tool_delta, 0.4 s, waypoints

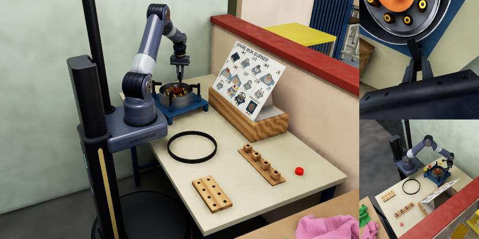R -14 807 1810, 0 100 -1, -98 0 20, 14. Base. Camera 965, -1 53 85, 100 2 0

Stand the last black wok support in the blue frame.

R500500503500500500486 B500500500
